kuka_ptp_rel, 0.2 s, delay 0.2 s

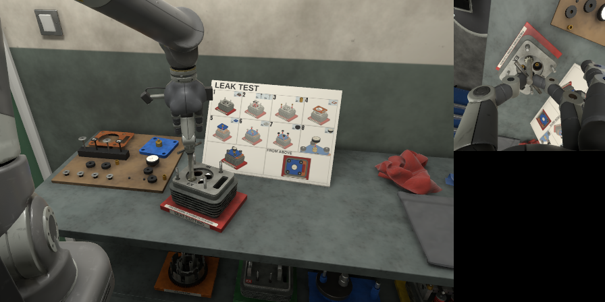R joints -21 14 -55 113 -6 69 -67, 459 -214 205, 1 -1 -100, 99 14 1, 5, tips 0 -15 174, 30 95 177, 0 13 175, -30 99 175. Torso joints 710. Base. Camera -267 -322 622, 86 1 -52, 1 -100 0

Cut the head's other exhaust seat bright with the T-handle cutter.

PTP_REL {A1 -4.31, A2 2.88, A3 -6.03, A4 0.10, A5 3.42, A6 0.87, A7 20.56}
GRIP(0.0)
SET_torso({t1 1.3})
